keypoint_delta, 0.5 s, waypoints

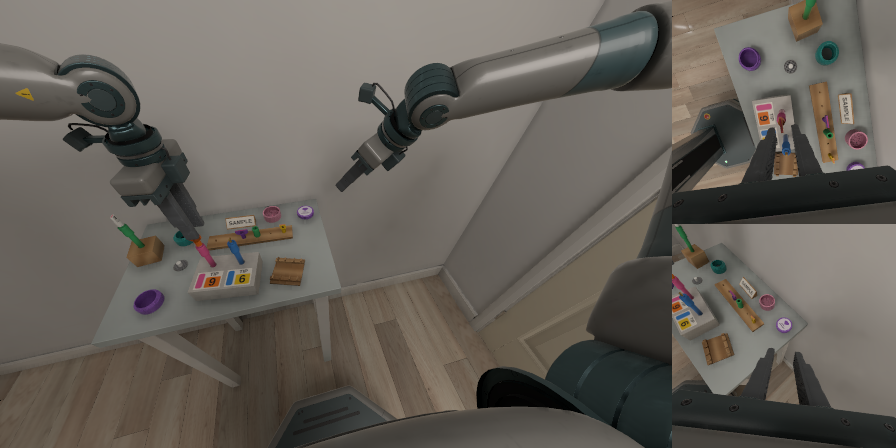R 27 326 462, -46 83 33, 59 0 81, 32. L -302 348 325, 0 100 1, -12 -1 99, 26. Base. Camera 529, 0 72 69, 100 0 0

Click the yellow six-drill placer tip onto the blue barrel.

R501501501501499500501500500 L602516564497500499500499499 B500500500
